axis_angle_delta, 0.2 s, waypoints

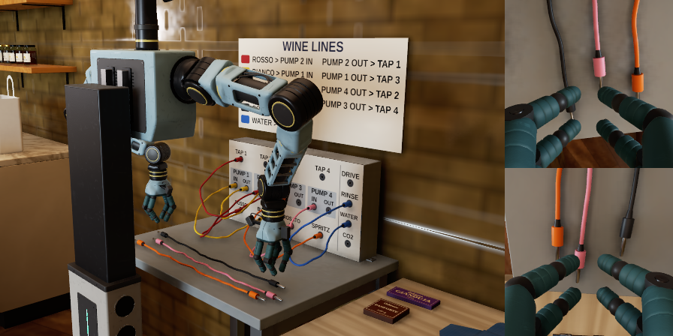R 201 -338 82, 1 0 -100, 100 9 1, 16, tips 18 -16 131, 19 16 131, -19 16 131, -19 -16 131. L 230 233 85, 0 0 -100, -99 16 0, 15, tips 18 16 131, 19 -15 131, -19 -16 131, -19 15 131. Base. Camera -831 -1365 663, 67 72 -21, 73 -68 1

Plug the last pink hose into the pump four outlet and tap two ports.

right position: -1.8 -2.5 -1.0; rotation: -0.05 0.17 -0.98 5.4; gripper: 1.6; thumb: 0.0 0.0 0.0; index: 0.0 0.0 0.0; middle: 0.0 0.0 0.0; ring: 0.0 0.0 0.0
left position: -1.5 0.3 -1.4; rotation: 0.00 0.01 1.00 5.4; gripper: 1.5; index: 0.0 0.0 0.0; middle: 0.0 -0.2 0.0; ring: 0.0 0.0 0.1
base: 0.0 0.0 0.0
